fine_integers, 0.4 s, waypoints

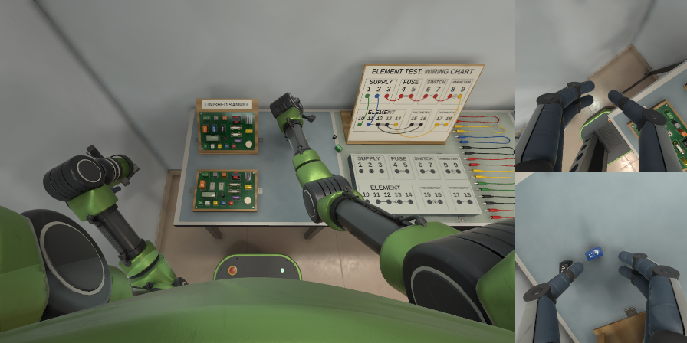R 660 -157 16, -6 -19 -98, -93 36 -1, 50, tips 0 -34 146, 12 33 147, -12 33 147. L 363 401 202, 14 40 -91, 74 -65 -17, 19, tips 0 19 145, 12 -18 147, -12 -18 147. Base. Head 0 65. Camera 95 0 851, 42 0 -91, 0 -100 0
66027,-15650,1627,16777,-24583,1883,4991,0,-3414,14565,1151,3302,14702,-1152,3271,14666,36287,40110,20180,-25670,-11015,-4098,1937,0,1872,14546,1151,-1771,14671,-1151,-1778,14664,0,0,0,-16,11349

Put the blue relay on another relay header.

67102,-16692,998,16925,-24439,2106,4983,0,-3391,14574,1152,3308,14696,-1151,3278,14660,36256,40110,20181,-25667,-11016,-4095,1905,0,1879,14543,1151,-1739,14661,-1152,-1771,14669,8,-3,-1,-12,11348
